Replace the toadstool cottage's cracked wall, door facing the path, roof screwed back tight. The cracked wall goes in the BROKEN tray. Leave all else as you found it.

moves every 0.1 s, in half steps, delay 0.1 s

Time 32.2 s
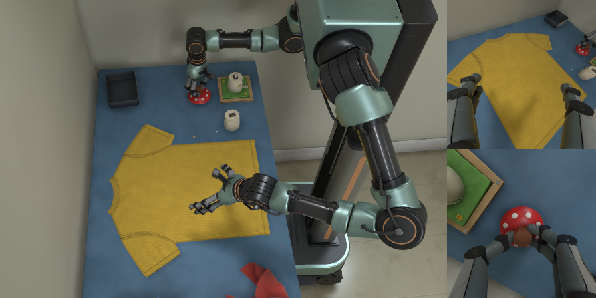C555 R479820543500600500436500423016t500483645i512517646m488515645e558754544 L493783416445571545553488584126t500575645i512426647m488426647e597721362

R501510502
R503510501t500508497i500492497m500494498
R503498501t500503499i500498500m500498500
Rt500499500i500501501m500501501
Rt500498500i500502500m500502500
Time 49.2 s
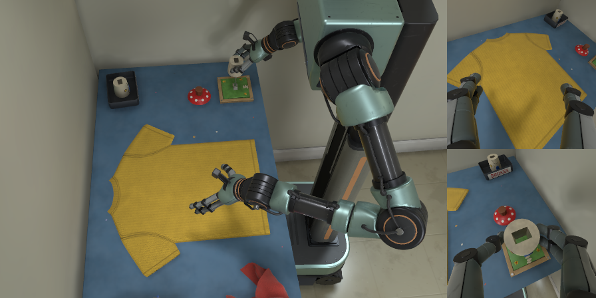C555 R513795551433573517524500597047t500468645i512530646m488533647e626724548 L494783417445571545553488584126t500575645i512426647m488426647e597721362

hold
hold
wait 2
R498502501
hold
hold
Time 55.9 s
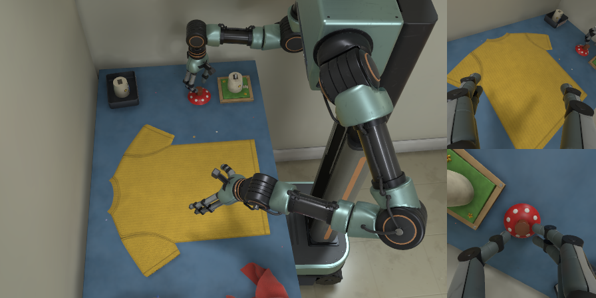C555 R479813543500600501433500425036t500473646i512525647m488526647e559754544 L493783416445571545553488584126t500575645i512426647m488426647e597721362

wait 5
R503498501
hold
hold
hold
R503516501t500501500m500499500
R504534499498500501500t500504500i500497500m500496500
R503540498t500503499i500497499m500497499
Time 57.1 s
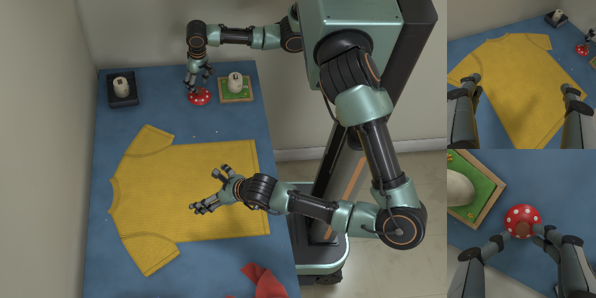C555 R480814543500600501434500425035t500473646i512525647m488526647e559754544 L493783416445571545553488584126t500575645i512426647m488426647e597721362

R503532498t500503500i500497500m500497500
R502518499t500510500i500490500m500490500
Rt500511500i500489500m500489500
Rt500501500i500499500m500499500
Rt500503498i500499499m500497498
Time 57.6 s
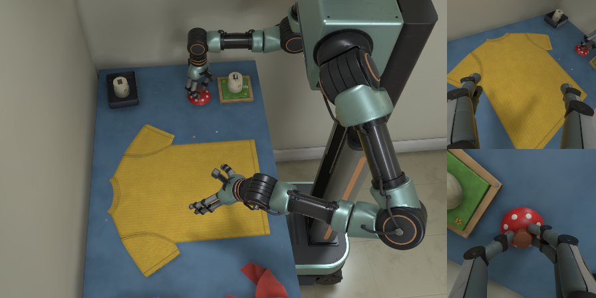C555 R480821542500600500434500425019t500481646i512517647m488518647e559754544 L493783416445571545553488584126t500575645i512426647m488426647e597721362

Rt500507496i500497498m500494497
Ri500495498
R501498502500498500500t500509497i500494498m500492498
Rt500506499i500496499m500493499
Rm500494498
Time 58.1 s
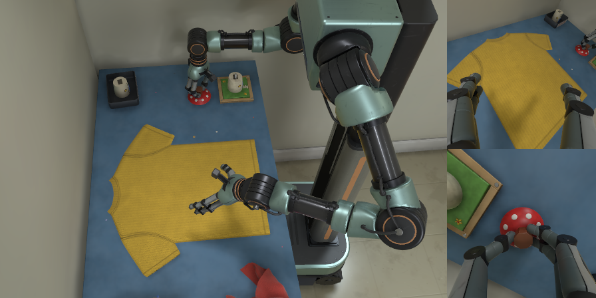C555 R480821542500600500434500425018t500483644i512516646m488518646e559754544 L493783416445571545553488584126t500575645i512426647m488426647e597721362

hold
R503494501t500506498
R503476501500490500500
R501454502500478500500
R500436500500452500500
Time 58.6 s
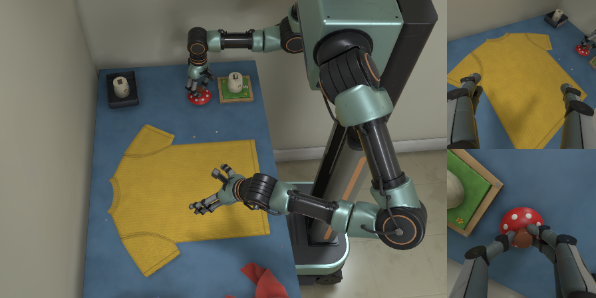C555 R480820542500600500436500423018t500483645i512516646m488518646e560754544 L493783416445571545553488584126t500575645i512426647m488426647e597721362

R503430501500430500500
R506428501500418500500t500507497i500495498m500492498
R509432503499414498500t500508497i500494498
R519444504499414498500t500509497m500491497
R530456509500414500500i500493498m500490497
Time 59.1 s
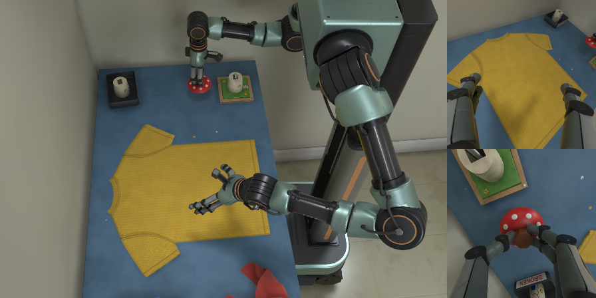C555 R481803543500600500488500401017t500483645i512516646m488518647e560753546 L493783416445571545553488584126t500575645i512426647m488426647e597721362

R546474513500414500500t500509497
R558484515500412500500
R569494517500412500500
R570498516500416500500
R573502517502416499500
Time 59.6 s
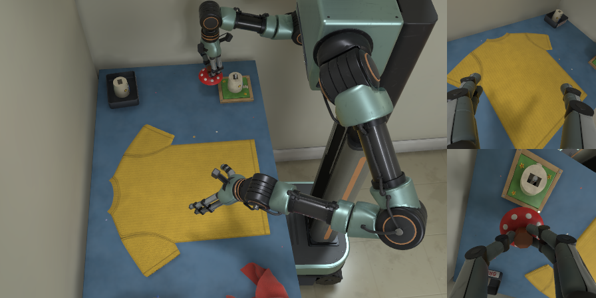C555 R492796546500600500561500421017t500483645i512516646m488518647e570752553 L493783416445571545553488584126t500575645i512426647m488426647e597721362

R571502518500416500500
R567502518500420500500
R560502516499428498500
R544500512499446498500
R529500508500464500500
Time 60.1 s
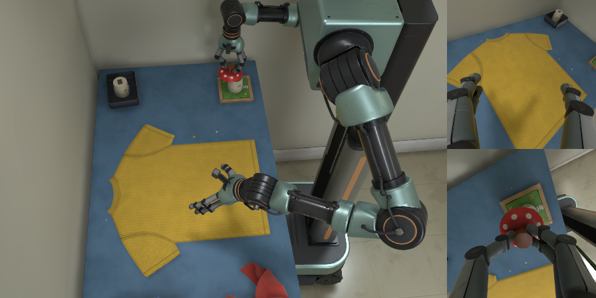C555 R509797550500600500598500479017t500483645i512516646m488518647e587746565 L493783417445571545553488584126t500575645i512426647m488426647e597721362

R514498503500484500500
hold
hold
R501500502500500500500
R501500502
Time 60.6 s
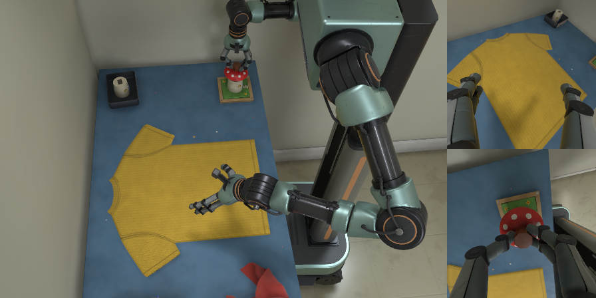C555 R513797551500600500600500495017t500483645i512516646m488518647e590743568 L493783416445571545553488584126t500575645i512426647m488426647e597721362

hold
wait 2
R497500499
R497504499
R500506500
R502508499
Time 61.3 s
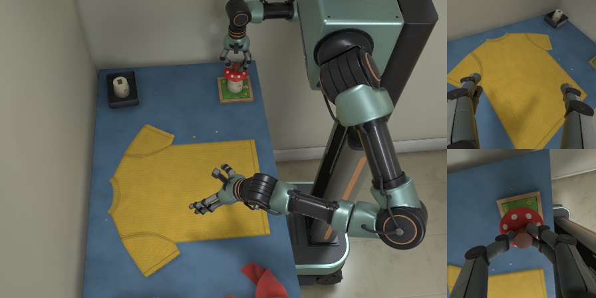C555 R513798551500600500600500495017t500483645i512516646m488518647e590743568 L493783417445571545553488584126t500575645i512426647m488426647e597721362

R502510499
R500510500
R501508502
R501508502
R500510500
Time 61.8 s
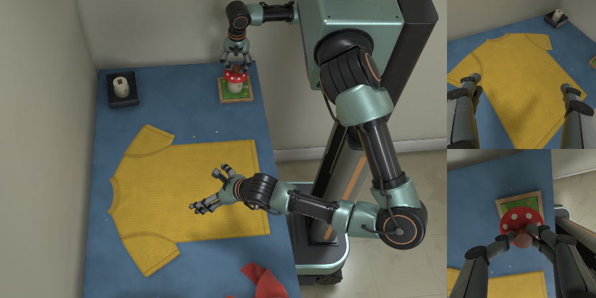C555 R513800551500600500600500495017t500483645i512516646m488518647e590744566 L494783417445571545553488584126t500575645i512426647m488426647e597721362

R500510500
R500510500
R502508499
R500498500
R501496497
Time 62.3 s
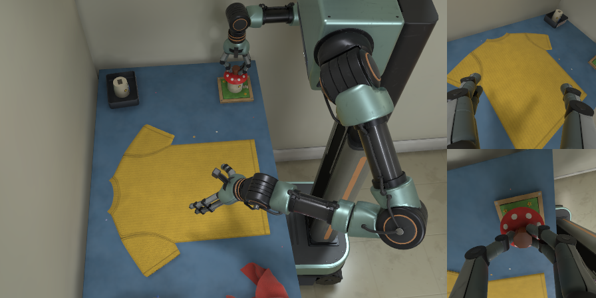C555 R513802551500600500600500495017t500483645i512515646m488517646e591744565 L494783417445571545553488584126t500575645i512426647m488426647e597721362

hold
hold
hold
hold
R500498500501546502500
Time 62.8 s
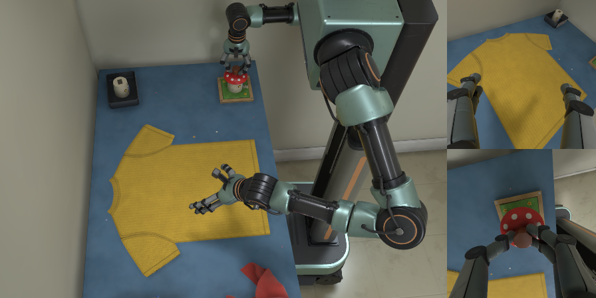C555 R513802551501600500600500495017t500483645i512515646m488517646e591744565 L494783417445571545553488584126t500575645i512426647m488426647e597721362

R500498500501594502500
R500498500500620500500
R500498500500622500500
R500500500500620500500
R499500498500620500500
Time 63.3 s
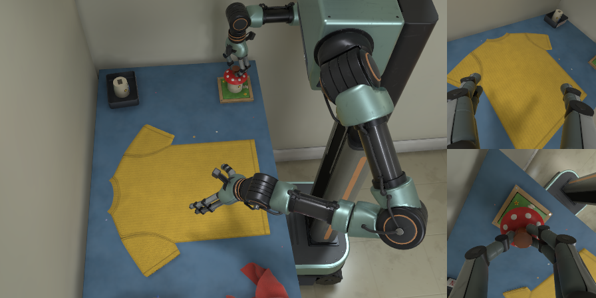C555 R513802551501600500563500422017t500483645i512515646m488517646e591744565 L494783417445571545553488584126t500575645i512426647m488426647e597721362

R499500498500620500500
R499500498501620502500
R499500498501622502500
R499500498500622500500
R500500500500620500500
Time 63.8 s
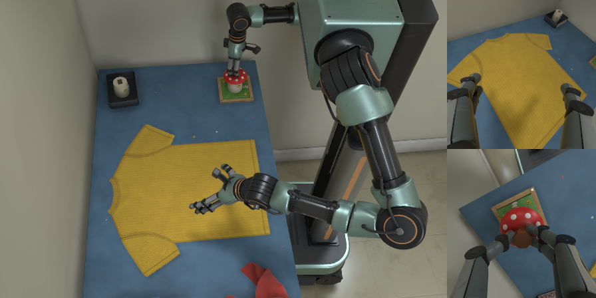C555 R513802551500600500463500407017t500482645i512515646m488516646e591744565 L494783417445571544553488584126t500575645i512426647m488426647e597721362

R500500500500620500500
R500500500500622500500
R500500500500622500500
R498500501500622500500
R498500501500622500500
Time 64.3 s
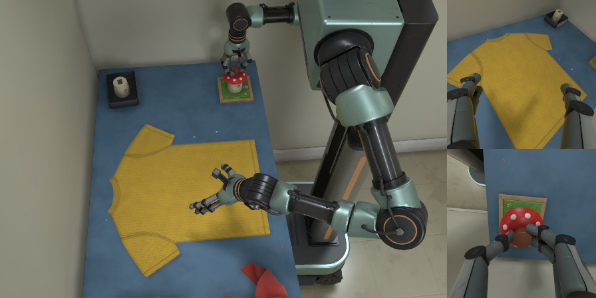C555 R513802551500600500401500486017t500482645i512515646m488517646e591744565 L494783416445571545553488584126t500575645i512426647m488426647e597721362

R498500501500622500500
R499500503500622500500
R501500502500620500500
R501500502500622500500
R501498502500622500500
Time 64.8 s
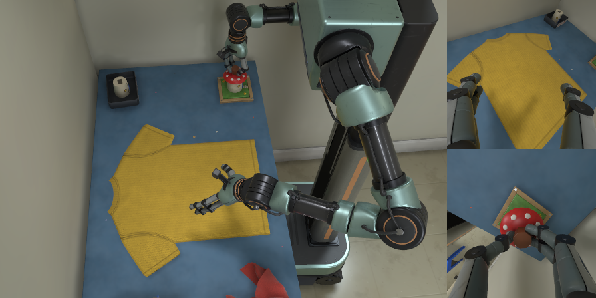C555 R513802551500600500440500580017t500482645i512515646m488517646e591744565 L494783416445571545553488584126t500575645i512426647m488426647e597721362

R498498501500620500500
R500498500500620500500
R500498500500622500500
R500498500500622500500
R500498500500622500500
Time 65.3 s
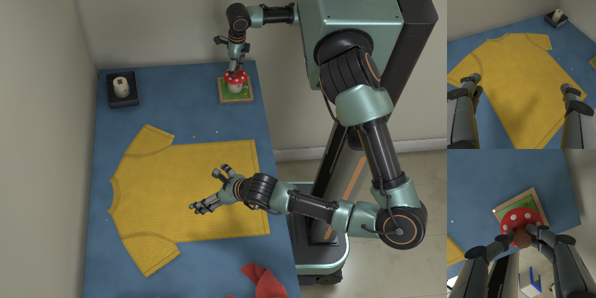C555 R513802551500600500540500592017t500482645i512515646m488517646e591744565 L493783417445571545553488584126t500575645i512426647m488426647e597721362

R502498499500620500500i500496498m500493497
R503498501500586500500t500504499i500498500m500497499
R502496499500542500500t500499500i500501500m500501500
Rt500498500i500501500m500501500
R502498499t500497500i500503500m500503500
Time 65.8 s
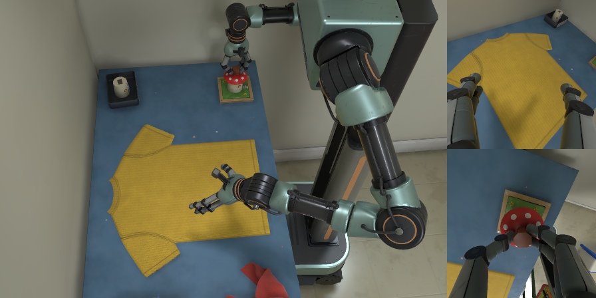C555 R513802551500600500591500542019t500481646i512516646m488518647e591744565 L493783417445571544553488584126t500575645i512426647m488426647e597721362

Rt500496500i500504500m500504500
Rt500496500i500505500m500504500
Ri500505500
hold
R501498502500468500500i500502500
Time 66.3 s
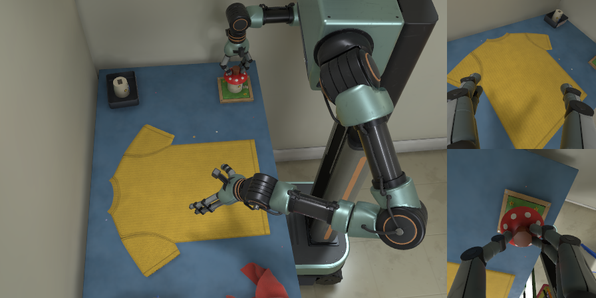C555 R513802551500600500591500542029t500476646i512522646m488523647e591744565 L493783416445571545553488584126t500575645i512426647m488426647e597721362

R501498502500422500500
R501498502500392500500
R500500500500382500500
R500500500500382500500
R500500500500382500500
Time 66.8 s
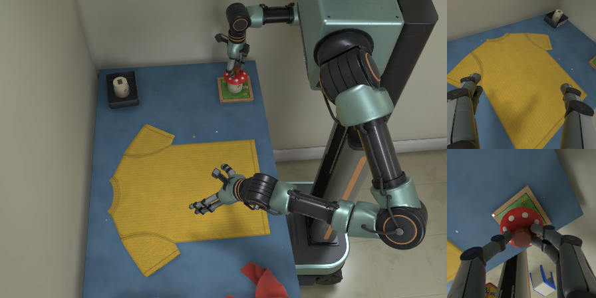C555 R513802551500600500536500593030t500476646i512523646m488523647e591744565 L493783417445571545553488584126t500575645i512426647m488426647e597721362

R501498502498384501500
R501498502498384501500
R501500502500382500500
R502500499500382500500
R502498499500382500500
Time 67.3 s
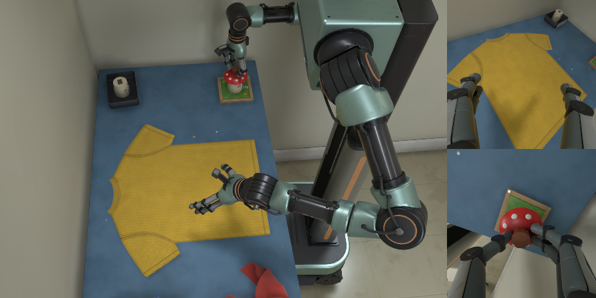C555 R513802551500600500439500579030t500476646i512523646m488523647e591744566 L493783417445571545553488584126t500575645i512426647m488426647e597721362

R500498500500380500500
R501500502500380500500
R500500500500382500500
R501498502500382500500
R500498500500382500500
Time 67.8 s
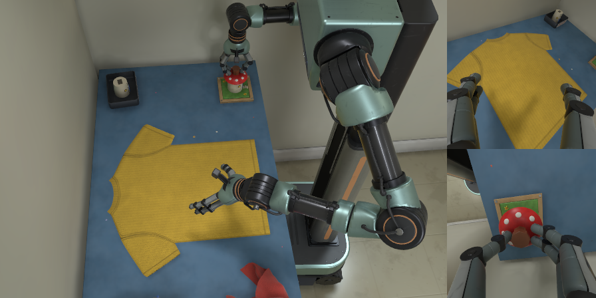C555 R513802551500600500401500486030t500476646i512523646m488523647e591744565 L493783417445571545553488584126t500575645i512426647m488426647e597721362

R500500500500382500500
R500500500500380500500
R501498502500382500500
R503498501500382500500
R503500501500382500500
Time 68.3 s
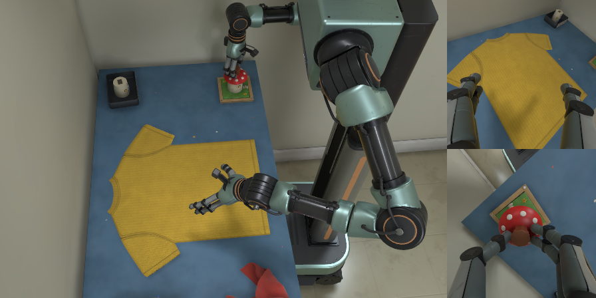C555 R513802551500600500461500408030t500476646i512523646m488523647e591744566 L493783416445571545553488584126t500575645i512426647m488426647e597721362

R500500500500380500500
R500500500500382500500
R500498500500382500500
R503498501500384500500
R501498502500382500500t500502500i500499500m500498500
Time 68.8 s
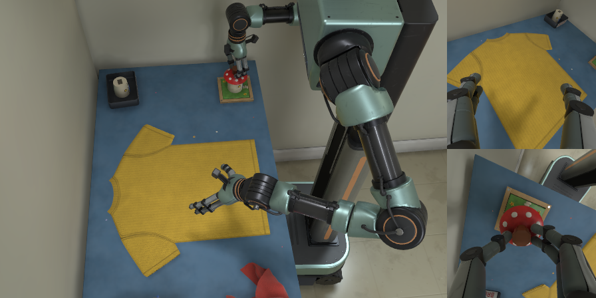C555 R513802551500600500560500420030t500476646i512523646m488523647e591744565 L493783416445571545553488584126t500575645i512426647m488426647e597721362

R500500500500404500500t500511500i500490500m500490500
R500502500500432500500t500512500i500489500m500488500
R500502500500464500500t500502500i500495500m500496500
Rt500503498i500499499m500500499
Rt500508495i500495497m500497497
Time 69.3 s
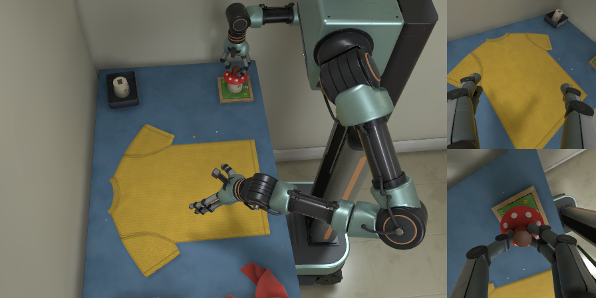C555 R513802551500600500596500471019t500481647i512518647m488516647e591744565 L493783416445571545553488584126t500575645i512426647m488426647e597721362

hold
R503498501500502500500t500510496i500493497m500494498
R503498501500534500500t500509497i500493498m500495499
R502498499500580500500
R502498499501610502500
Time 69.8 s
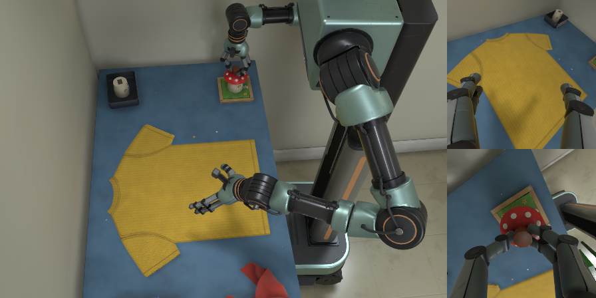C555 R513803551501600500590499457017t500483645i512518646m488516646e591744565 L493783417445571545553488584126t500575645i512426647m488426647e597721362

R502498499501622502500
R500498500500620500500t500510497i500493498m500495498
R500500500500622500500
R500500500500620500500
R501500497500622500500t500511496i500492497m500493498
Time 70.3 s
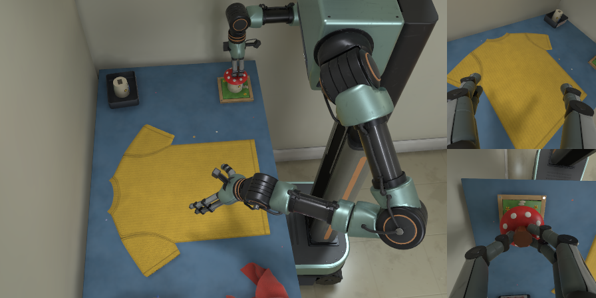C555 R513803551500600500506500400017t500483645i512518646m488515646e591744565 L494783417445571545553488584126t500575645i512426647m488426647e597721362

R499500498500622500500t500513495i500491497
R499500498500622500500m500493498
R499500498499622503500
R499500498499622503500
R497500499500620500500
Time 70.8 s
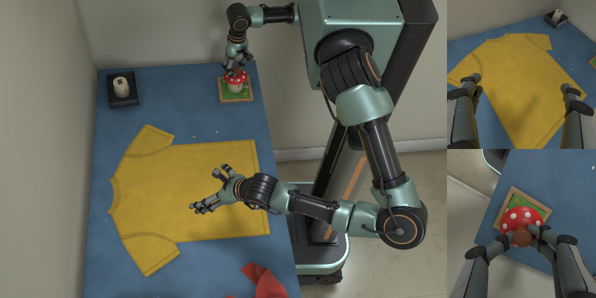C555 R513803551500600500415500447016t500483645i512517646m488515646e591744565 L494783417445571545553488584126t500575645i512426647m488426647e597721362

R496500498500620500500
R496500498500622500500
R498500497498622501500
R497500499498622501500
R499500498501622502500
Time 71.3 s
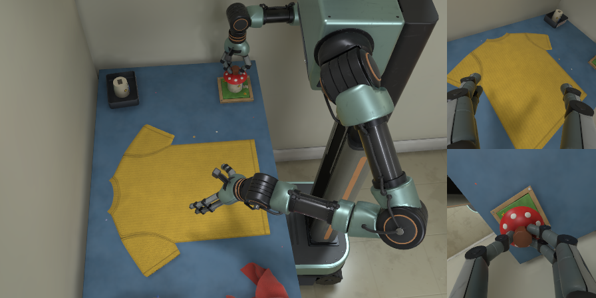C555 R513803551500600500412500548016t500483645i512517646m488515646e591744565 L494783417445571545553488584126t500575645i512426647m488426647e597721362

R499500498500620500500
R497500499500624500500
R497500499500624500500
R498500501500624500500
R498500501500622500500
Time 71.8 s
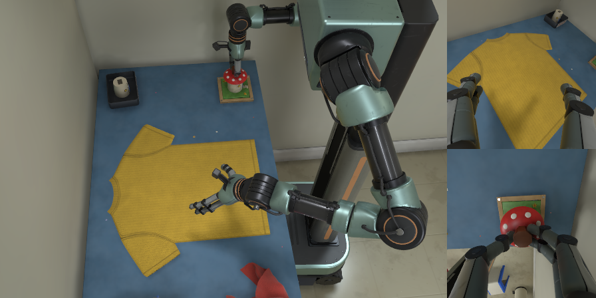C555 R513803551500600500499500600016t500483645i512517646m488515646e591744565 L494783416445571545553488584126t500575645i512426647m488426647e597721362

R498500501500622500500
R498500501501622502500
R498498501501620502500t500511496m500493498
R498498501500590500500t500505498i500496499m500497499
R498496501500544500500t500499500i500501500m500501500
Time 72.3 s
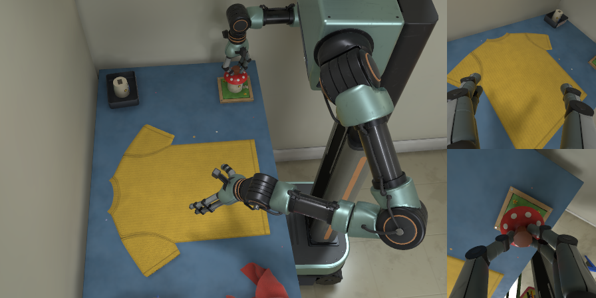C555 R513803551500600501587500550017t500483645i512518646m488516646e591744564 L494783416445571545553488584126t500575645i512426647m488426647e597721362

Rt500498500i500502500m500502500
Rt500497500i500503500m500503500
Rt500496500i500503500m500503500
Ri500503500m500503500
R503500501
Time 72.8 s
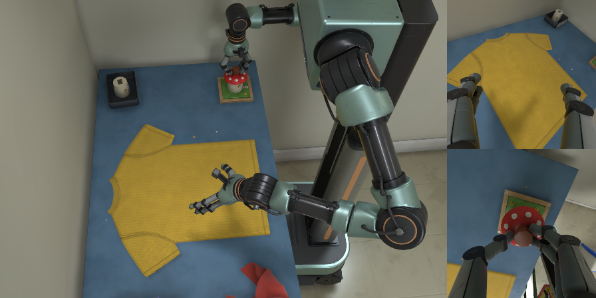C555 R513802551500600501591500541025t500479645i512521646m488520646e591744564 L493783416445571545553488584126t500575645i512426647m488426647e597721362

Rt500498500i500500499m500502500
R501500502500468500500i500499500m500502500
R501498502498422501500i500500501
R500498500498390501500i500501501
R502500499500382500500
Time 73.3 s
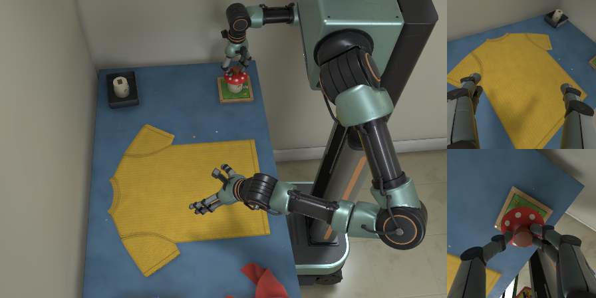C555 R513802551500600500572500569029t500476646i512523647m488522647e591744565 L493783416445571545553488584126t500575645i512426647m488426647e597721362

R502500499500380500500
R501500502500380500500
R501498502500382500500
R501498502500382500500
R500498500500382500500
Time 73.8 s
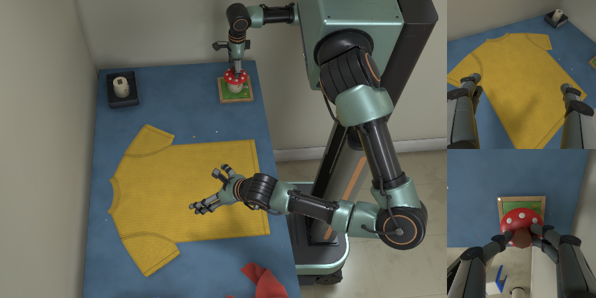C555 R513803551500600500476500597029t500476646i512523647m488523647e591744565 L493783416445571545553488584126t500575645i512426647m488426647e597721362

R500500500500382500500
R500500500500380500500
R502500499500380500500
R503498501500380500500
R501498502500382500500
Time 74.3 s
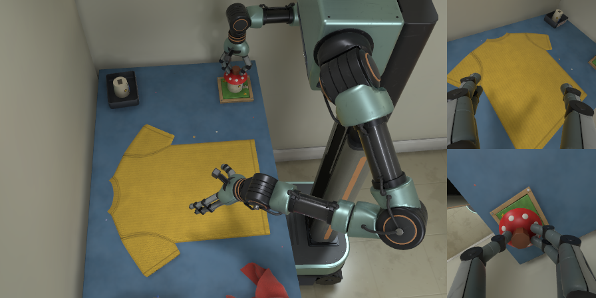C555 R513803551500600500404500528029t500476646i512523647m488523647e591744565 L493783416445571545553488584126t500575645i512426647m488426647e597721362

R501500502500382500500
R500500500500382500500
R500500500500380500500
R500498500500382500500
R500498500500380500500
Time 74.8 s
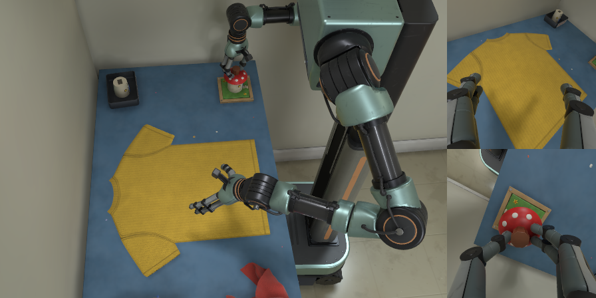C555 R513803551500600500427500432030t500476646i512523647m488523647e591744565 L493783416445571545553488584126t500575645i512426647m488426647e597721362

R500498500500382500500
R500500500500382500500
R501500502500382500500
R501500502500380500500
R503498501500382500500
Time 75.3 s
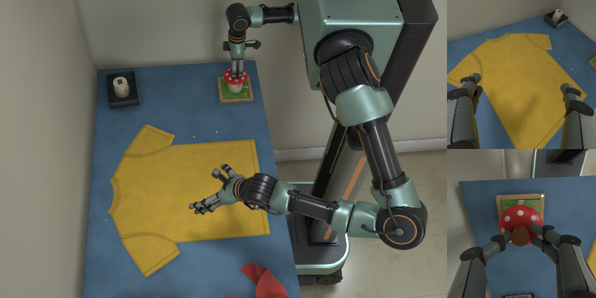C555 R513803551500600500522500402030t500476646i512523647m488523647e591744565 L493783416445571545553488584126t500575645i512426647m488426647e597721362

R502498499500382500500
R500498500500380500500t500502500i500497500m500498500
R500500500500404500500t500510500i500489500m500490500
R501502502500434500500t500503499i500497499m500498499
R501502502500464500500t500507498i500494498m500494499
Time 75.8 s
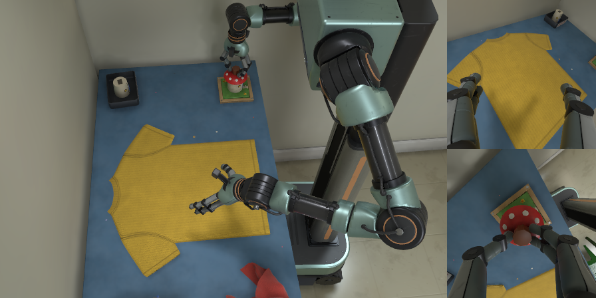C555 R513803551500600500592500460021t500480646i512519647m488518647e591744565 L493783416445571545553488584126t500575645i512426647m488426647e597721362

Rt500510495i500491496m500494497
Rt500512495i500490496m500492497
R502498499t500511496i500490497m500493498
Ri500490497
hold
hold
R502496499
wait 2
